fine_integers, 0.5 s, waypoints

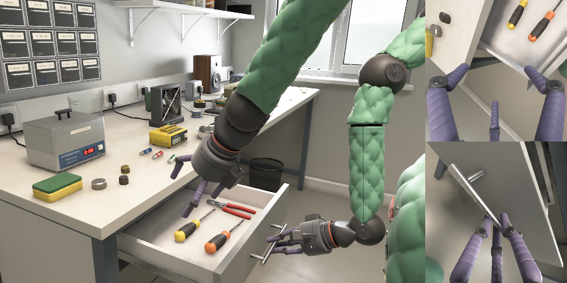R 435 50 23, 87 -1 -50, 50 0 87, 19. L 568 260 227, 52 -5 -86, -52 -81 -26, 102. Camera 229 801 559, 45 -84 -31, -88 -48 2
43513,5012,2316,15888,15785,9106,1919,56791,25983,22698,-27738,9100,-7971,10200

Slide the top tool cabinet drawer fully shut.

63019,5084,2388,15862,15783,9142,0,56734,25965,22677,-27738,9098,-7974,10200
